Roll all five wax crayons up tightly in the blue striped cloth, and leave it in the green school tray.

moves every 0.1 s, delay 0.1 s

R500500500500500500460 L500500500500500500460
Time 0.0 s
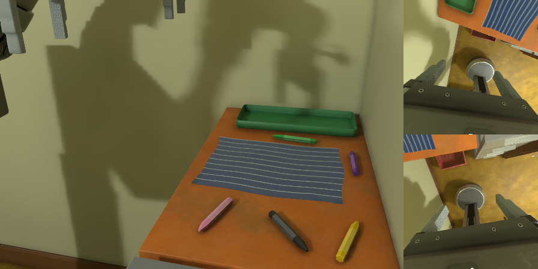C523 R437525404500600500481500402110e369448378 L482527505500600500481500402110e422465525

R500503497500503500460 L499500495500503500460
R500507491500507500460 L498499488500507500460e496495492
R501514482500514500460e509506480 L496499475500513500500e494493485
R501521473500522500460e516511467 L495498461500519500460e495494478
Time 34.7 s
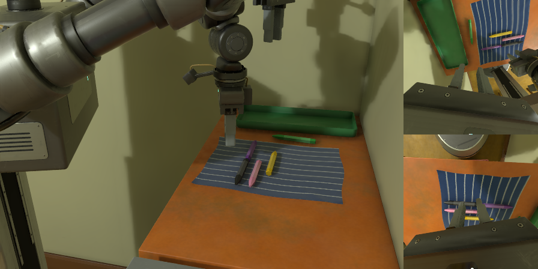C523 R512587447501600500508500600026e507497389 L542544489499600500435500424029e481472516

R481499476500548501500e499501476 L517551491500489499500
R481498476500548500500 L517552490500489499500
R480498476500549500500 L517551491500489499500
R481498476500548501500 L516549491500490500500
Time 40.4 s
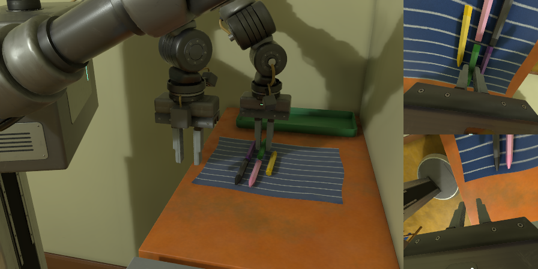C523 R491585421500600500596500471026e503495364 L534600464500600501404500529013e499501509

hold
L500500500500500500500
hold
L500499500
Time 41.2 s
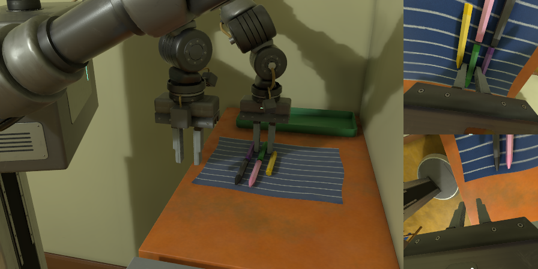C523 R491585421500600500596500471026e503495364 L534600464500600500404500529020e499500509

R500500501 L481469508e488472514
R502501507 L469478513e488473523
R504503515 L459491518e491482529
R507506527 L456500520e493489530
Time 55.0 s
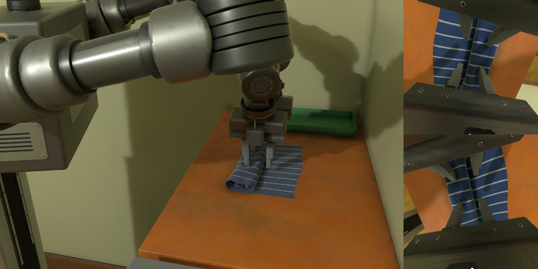C523 R531599442507597525595500470036e511515367 L536599457494598482404499529036e503510515

R515493495 L514493496
R499488500 L498488501
R481488506 L481487506
R466492511e498490504 L466492511e496486530
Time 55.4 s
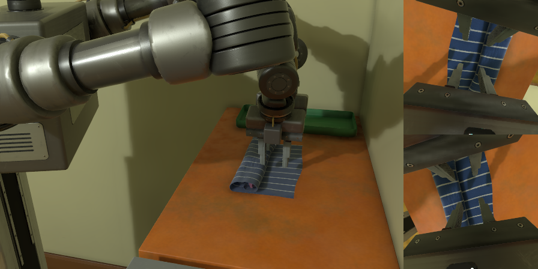C523 R536596440507597525595500470036e511514366 L540597456494598482404499529036e502509513

R463496512 L464497512
R470499509 L471499509
R481500505 L481500505
R490500503 L490500502
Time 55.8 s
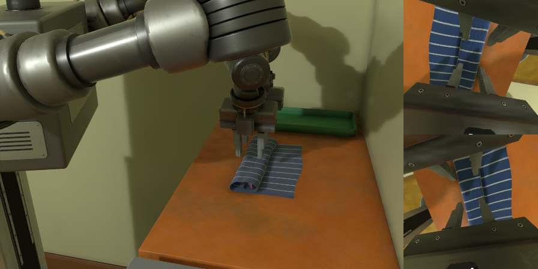C523 R522594445508597525595500470036e511511369 L526594460495598482404500529036e501505525

L495500501
R498500501
hold
hold
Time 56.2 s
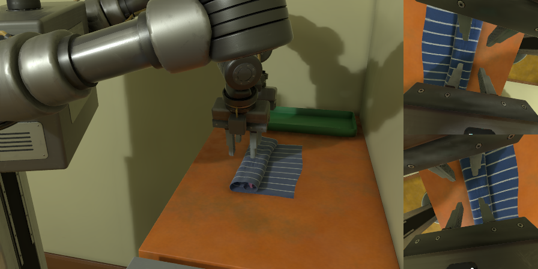C523 R520594445508597525595500470036e511511369 L524594461494598482404500529036e501504526

hold
R495506501 L496506501
R492511502 L492511502
R497512501 L496512501
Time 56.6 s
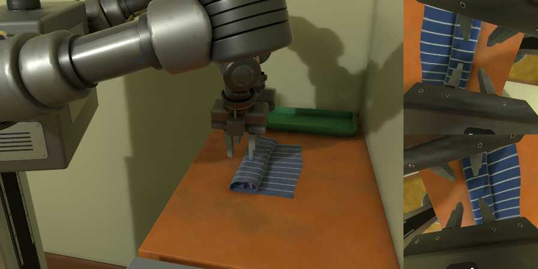C523 R519596445508597525595500470036e511511369 L523596461494598482404500529036e501505526

R506509499 L505509499
R515505495 L515505496
R522502492 L522502493
R525500492 L525500492
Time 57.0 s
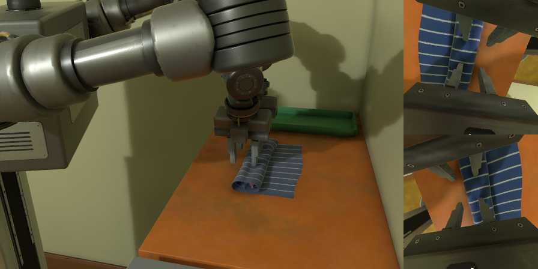C523 R522599444508597525595500470036e512515369 L527599460494598482404500529036e502508525

R526500492 L526500492
R526500492 L526500492
R526500492e499498499 L526500492
R526500492 L526500492
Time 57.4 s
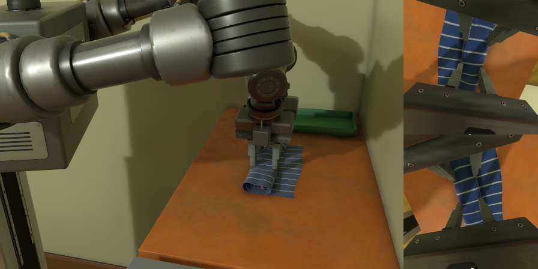C523 R534599441507597525595500470036e511516367 L539599456494598482404499529036e503511514

R526499492 L526500493
R526500493 L526501492
R525499493 L526500492
R522495494 L522496493
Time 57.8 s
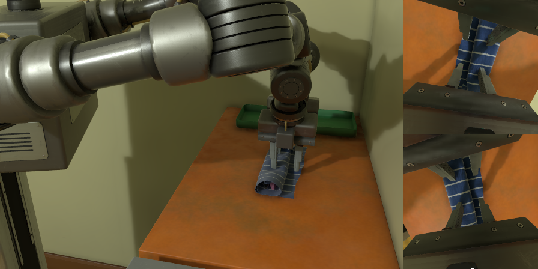C523 R544599438507597525596500470036e512516367 L548599453494598482404499529036e503513506

R516491495 L516492495
R499489501 L499489500
R480490506 L481490506
R466493510 L467492511e500478543
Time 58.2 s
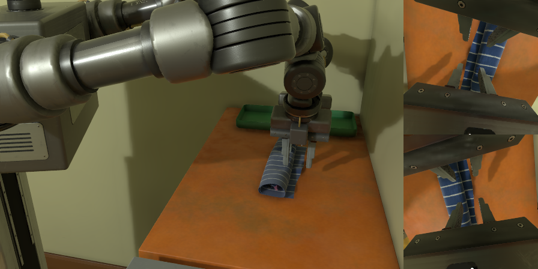C523 R547595437508597525595500470036e511514368 L552596452494598482404499529036e502514498

R462496512 L462496512
R468499510e499495500 L468498510
R478500507 L477499507
R487500504 L487499504
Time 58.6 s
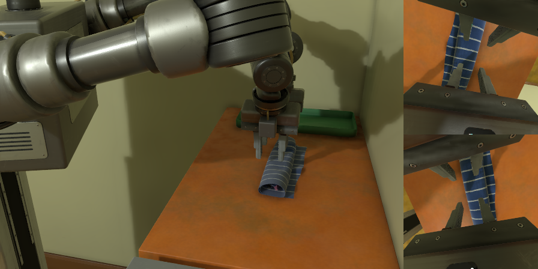C523 R533594441508597525595500470036e511513366 L538594456495598482404500529036e502508514

R493500502 L493500501
L497500501
R499500500
hold
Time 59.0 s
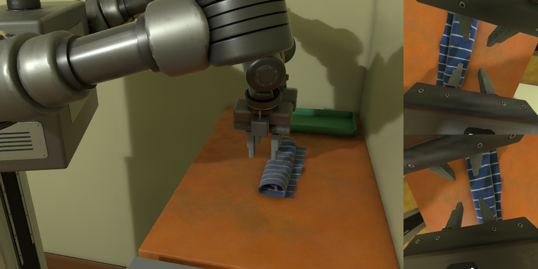C523 R531594442508597525595500470036e511512367 L535594457494598482404500529036e502507518

hold
hold
R501507500 L501507499
R502513499 L503513499
R507513498 L507513498
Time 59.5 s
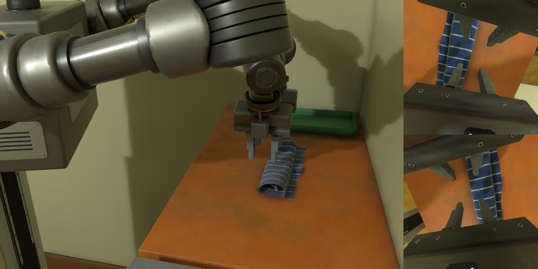C523 R531597442508597525595500470036e511514367 L536597457494598482404500529036e502509517

R513508496 L512508496
R519503494 L519503494
R524500492 L524501492
R527500491 L526501492
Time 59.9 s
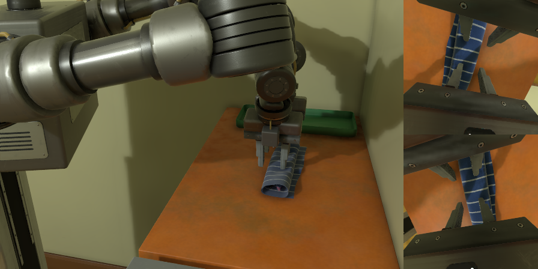C523 R538598439508597525595500470036e512516367 L543599455494598482404500529036e503512510

R527501492 L527501492
R527501492500500499500 L527500492499500499500
R527500492499500498500e500497505 L527499492499500498500
R527499492498500496500 L526499492499500496500
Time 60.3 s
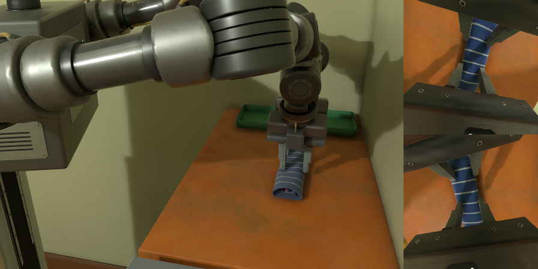C523 R550599436508597525596499470036e512516368 L554599451495598481404500529036e502517497

R527499492498500493500 L526499492498500493500
R527499492498500492500 L527499492498500491500
R525497492497500492537 L526498494498500492537
R513491493496500495500 L515491498500500494500
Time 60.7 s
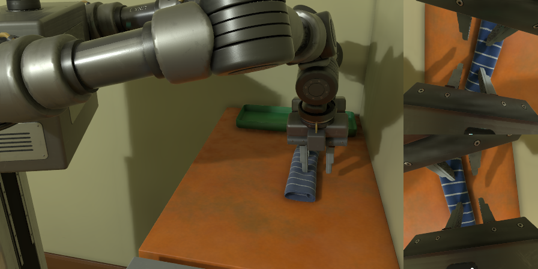C523 R560598432517596521595489471036e512515370 L565598448504598479405511530036e501521490

R499484494495501498500 L503484506502499496500
R482485493491502500500 L490484516504499496500
R472490492488502500500 L482490523506499495500
R472495493488501501500 L482494523506499495500e500473533
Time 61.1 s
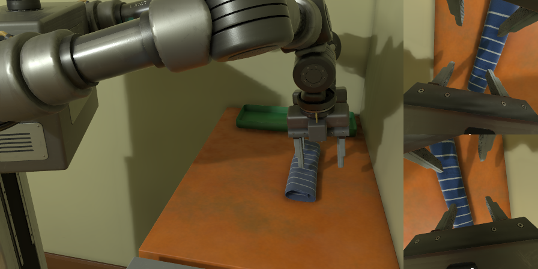C523 R555593429519598510594485470073e511509372 L563593453511598484406515529073e502513499

R478497494491501501500 L486496518505499496500
R486499495494501501500 L491498511504499498500
R493499496 L495499505
hold
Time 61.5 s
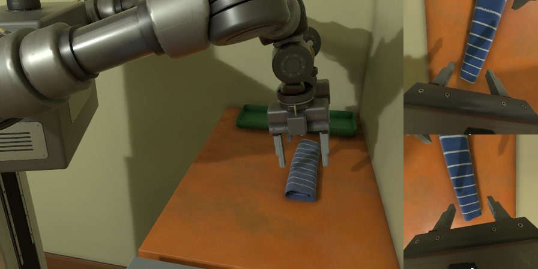C523 R549592427518598501594483471073e510506375 L558592459515598490406518529073e501507506

R499500500499500500500 L499500501
hold
hold
hold
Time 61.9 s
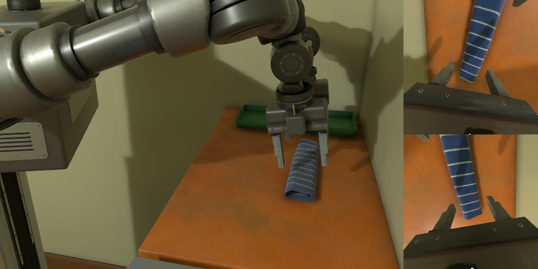C523 R549592427518598500594482471073e510506375 L558592459515598490406517529073e501507506

R500504498500501500503e500500500 L501504498500501500503
R500508496e500501498 L501508496
R501511496 L501511496
R501512497 L501511496
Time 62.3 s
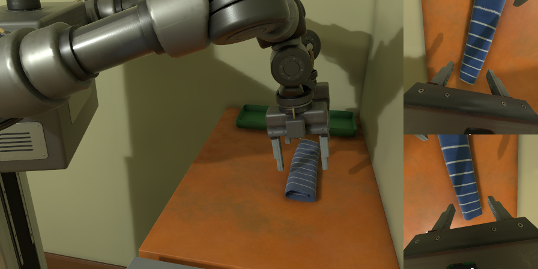C523 R549594426518598499594482470076e510507375 L559595458515598490406517530076e502509505

R500512498500501500500 L501512498500501500500
R500511499 L501512499
R500510500 L500510500
R499509500500500500497 L499509500500500500497
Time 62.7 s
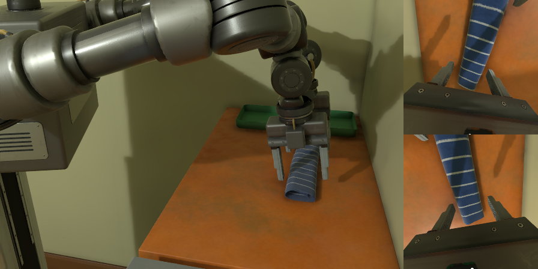C523 R549599426518598499594482470076e511509375 L559599457515598490406517530076e502512504

R498506501 L498506501
R497503501 L497504501
R496502502501500500497 L496502501500500499497
R496502501 L496501501
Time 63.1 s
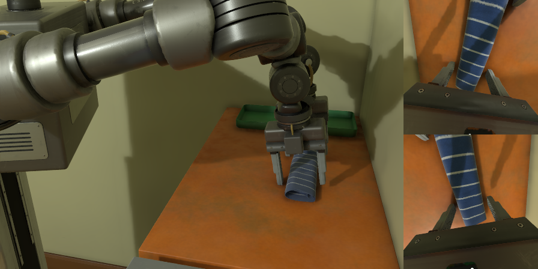C523 R548601426518598499594482470071e512511375 L558601457515598490406517530070e503513505

R497502501500500500497 L497501501500500500497
R497502501 L498502501
R498502501500500501497 L499502501500500501497
hold
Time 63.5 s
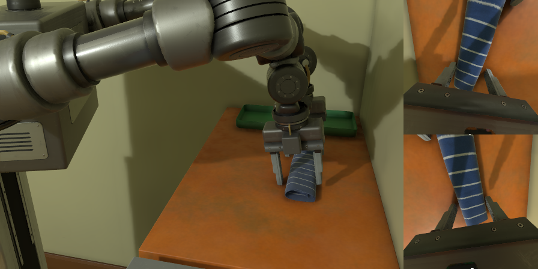C523 R547601426518598500594482469064e512512374 L557602458515598490406517530063e503513506

R499502500500500500497 L500501500500500500497
hold
R500501500500500500497 L500501500500500500497
hold
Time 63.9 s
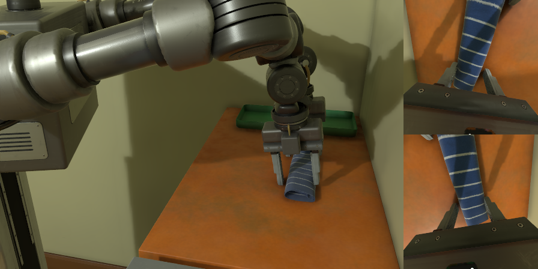C523 R547601426518598500594483470057e512512374 L557602458514598490406517530057e503513506

R500501500500500500497 L500500500500500500497
hold
R500501500500500500497 L501500500500500499497
hold
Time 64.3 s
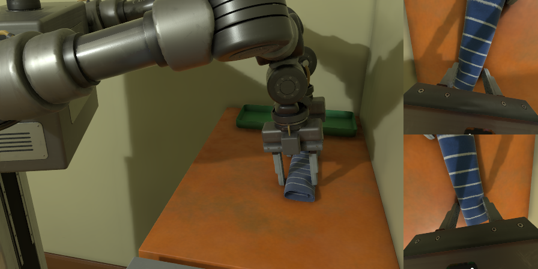C523 R547602426518598500594483470051e512512374 L557602458515598490406517530051e503513506

R500500500500500500497 L500500500500500500497
hold
R501500500500500500497 L500500500500500500497
hold
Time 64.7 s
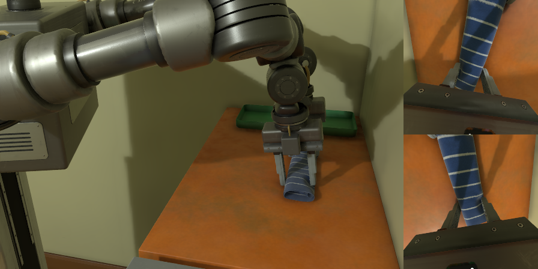C523 R547602426518598500594483470045e512512374 L557602458515598490406517530045e503513506

R500500500500500500497 L500500500500500500497
hold
R499500500500500500497 L500500500500500500497
hold
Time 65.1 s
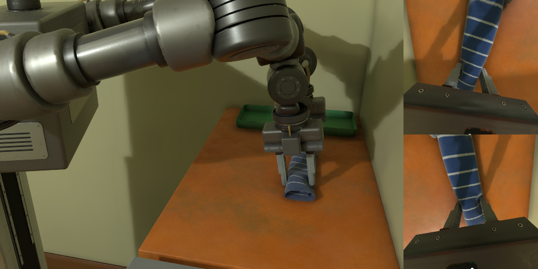C523 R547602426518598500594483470039e512512374 L557602458515598490406517530039e503513506

R500500500500500500497 L499500500500500500497
hold
R500500500500500500497 L500500500500500500497
hold
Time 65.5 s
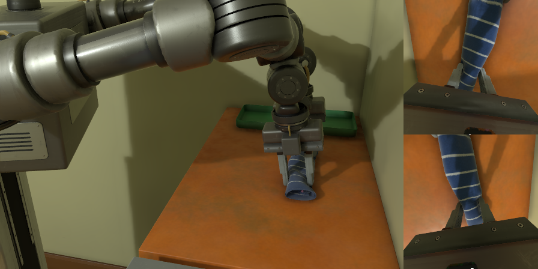C523 R547602426518598500594483470033e512512374 L557602458515598490406518530034e503513506

R500500500500500500497 L500501500500500500497
hold
R500500500500500500497 L500501500500500500497
hold
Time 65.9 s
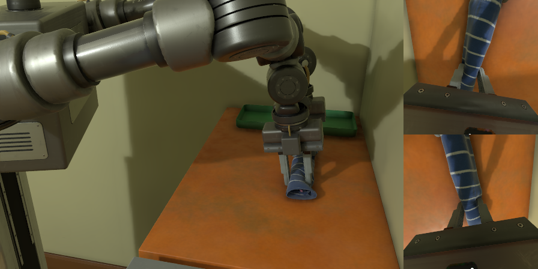C523 R547602426518598500594483470029e512512374 L557602458515598490406518530030e503513506

R500500500500500500497
hold
R500500500500500500497 L499501501500500501497
hold
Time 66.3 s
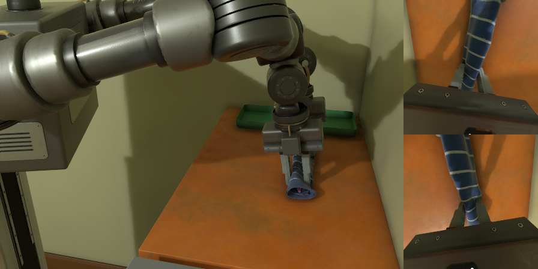C523 R547602426518598500594483470022e512512374 L557602458515598490406518530026e503513506

R500500500500500500497 L500500500500500500497
hold
R500500500500500500497 L500500500500500500497
hold
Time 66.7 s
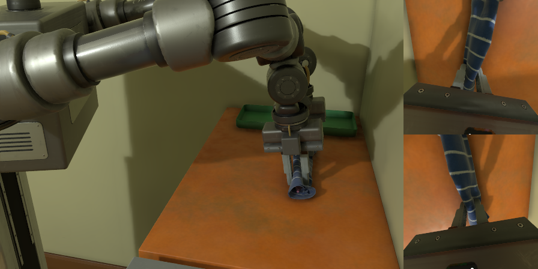C523 R547602426518598500594483470017e512512374 L557602458515598489406517530021e503513506

R500501500500500500497 L500500500500500500497
hold
L500500500500500500497
hold
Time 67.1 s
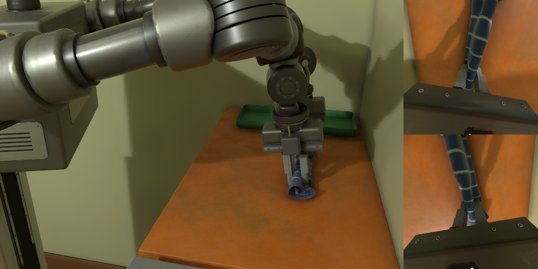C523 R547602426518598500594483470017e512512374 L557602458515598489406518530017e503513506

hold
R500499500 L500500500
R500493500 L500494500
R500486500 L500486500
R500480500500499500500 L499480501500499500500
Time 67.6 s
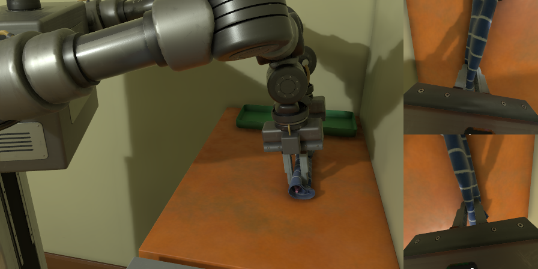C523 R547600426518598500594483470017e511510374 L557600458515598489406517530017e502512506

R501477501500497499500 L496478502500496500497
R502480502500491499500 L491479504500490499500
R505483503499484499500 L487483506500484499500
R506490505499480499500e496490499 L483490508500480499500
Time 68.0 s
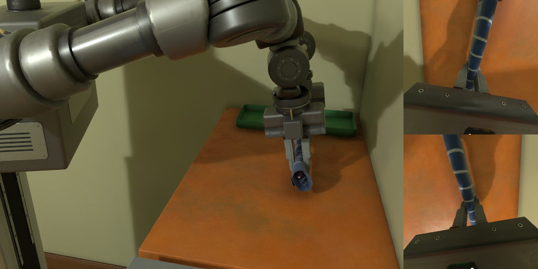C523 R548592426519598501596482478017e510505373 L555592459517598491404518521017e501506510

R506495506500478499500e497493499 L481495508500478499500e498491511
R506497507500477499500 L481497507500478499500e498493508
R507498507500477499500 L481497505500478499500e498494505
R507498509501478498500 L481498504500477499500
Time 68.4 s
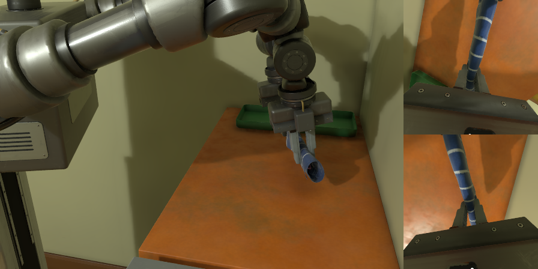C523 R550589429519598506598481506017e509503373 L548589462520598496402520494017e500503513

R506498510501478498500 L481498503500477499500
R505497511501477499500 L481498502500477500500e498496496
R505497512501477499500 L482498501501478500500e495490491
R505498512501478499500 L482498500501478499500e494487487
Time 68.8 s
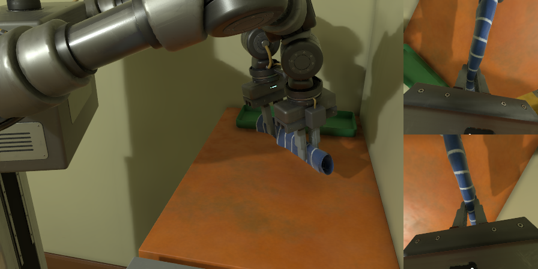C523 R553588433517598514589479540017e509503374 L539589463521598504411521459017e499501512

R505498513501477499500 L482497499501477499500e493486485
R504497515501477499500 L483498498501477499500e494490485
R503498515501478498500 L484498499501477499500e494492485
R502498515501480499500 L486498498501479499500e493491484
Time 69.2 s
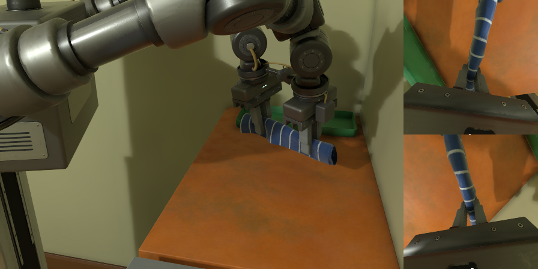C523 R555588438513597519574477564017e509503377 L533588463521597511426523437017e497497508

R501498513501483499500 L489498498501482500500e495494487
R500498508500489499500 L493498498500489500500e498498492
R500499503 L497499499
hold
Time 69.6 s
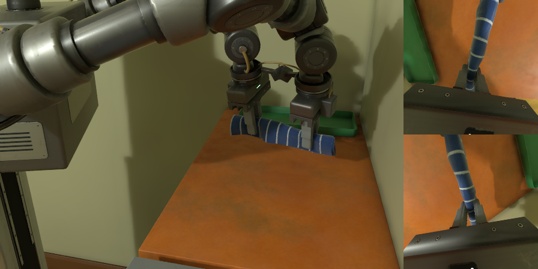C523 R555587443510597523555476580017e510502381 L528587462518597517445524420017e495495503

L500500500
hold
B501500501
B501500503
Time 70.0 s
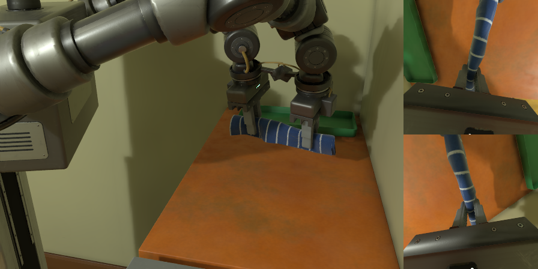C523 R556587443510597523556476580017e510502381 L528587462518597517445524420017e495495503

B500500505
B500500508
B500500510
B500500513
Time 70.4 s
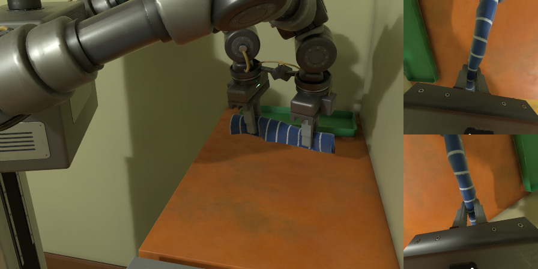C523 R556587447509597523554476581017e511502383 L528587465518597517446524419017e494495505

B500500514
R500500500 B500500515
B500500516
B500500517
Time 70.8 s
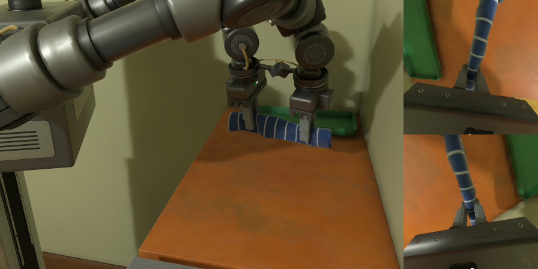C523 R556587454508597523550476583017e514502388 L528587471517597518450524417017e492495509

B500500517
B500500516
B500500515
B500500514
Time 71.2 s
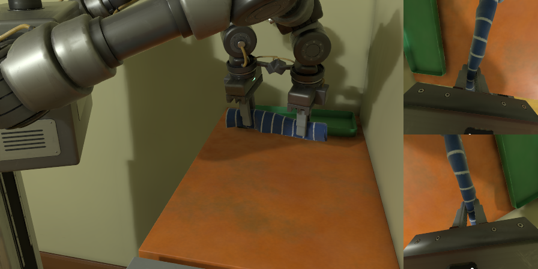C523 R556587461507597524546476585017e517502394 L527587477516597519454524414017e489495514

B500500513
B500500510
B500500508
B500500506
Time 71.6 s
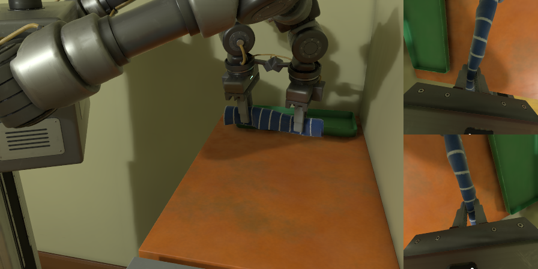C523 R555587466507597524544476587017e519502397 L526587481515597519457524413017e487495516

hold
hold
B500500502
B500500505
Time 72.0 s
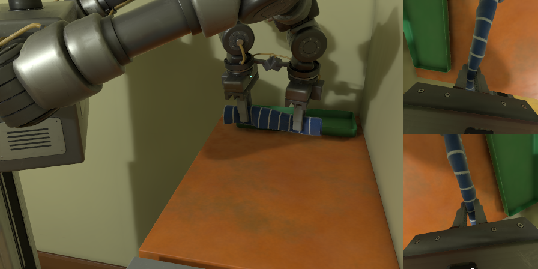C523 R555587468506597524543476587017e520502399 L526587482515597519458524413017e486495517

B500500508
B500500511
B500500513
B500500515
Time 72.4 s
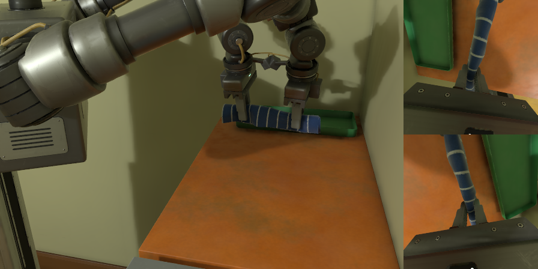C523 R555587472506597524540476588017e521502402 L525587486515597520460524411017e484495520

B500500515
B500500516
B500500516
B500500517
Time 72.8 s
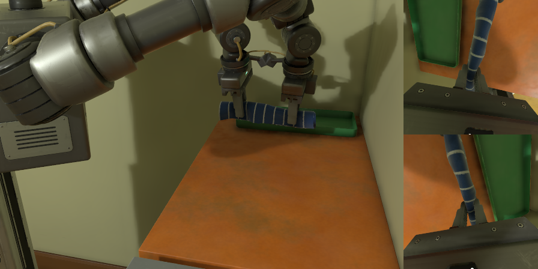C523 R554587479505597524536476590017e523502407 L523587491514597520464524410017e482495523

B500500517
B500500515
B500500514
B500500512
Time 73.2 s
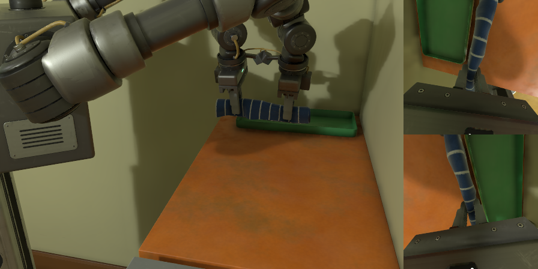C523 R552587487503597524531476592017e525502414 L521587498513597521469524408017e478495527

B500500510
B500500507
B500500505
hold
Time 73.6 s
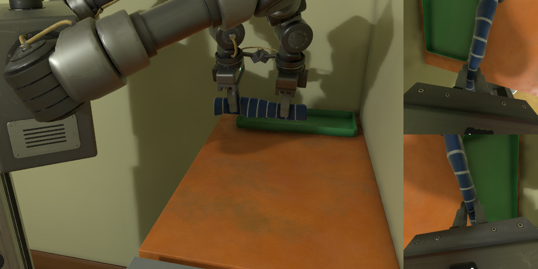C523 R551587491503597525529476593017e526502417 L520587501512597521471524407017e476495529

B500500503
B500500507
B500500511
B500500512
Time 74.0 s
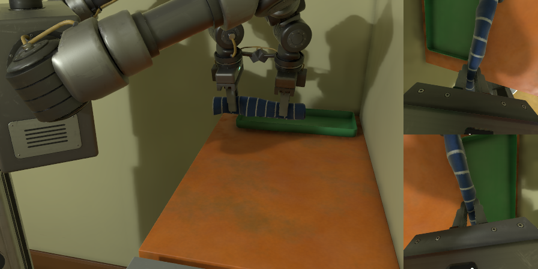C523 R551587493502597525528476593017e526502418 L519587502512597522472524407017e475495530

B500500510
hold
hold
hold
